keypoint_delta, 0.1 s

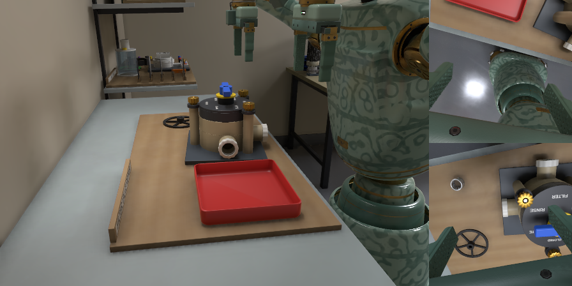R 76 128 973, 0 100 0, 17 0 -98, 110. L 189 124 693, 0 100 0, -17 0 98, 110. Base. Camera 372, -1 37 93, 100 2 0

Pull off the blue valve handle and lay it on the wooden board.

R500500500 L500500500 B513521487
